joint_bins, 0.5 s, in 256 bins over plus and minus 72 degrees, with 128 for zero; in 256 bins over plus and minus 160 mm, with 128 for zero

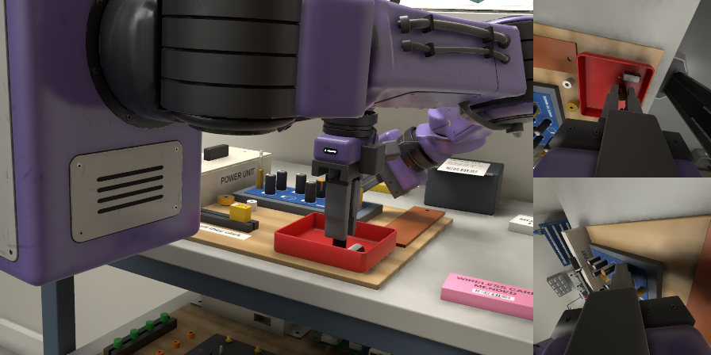R joints 89 26 71 59 -6 -70 21, 610 -42 39, -9 78 -62, 7 -62 -78, 0. L joints 116 -14 61 79 -33 -76 15, 411 -144 48, 1 0 -100, -99 -11 -1, 16. Torso joints 680. Base. Camera -258 -519 288, 78 58 -23, 61 -79 5

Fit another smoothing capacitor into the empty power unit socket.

128 128 128 128 128 128 128 0 128 128 128 128 128 128 128 72 128 128 128 128
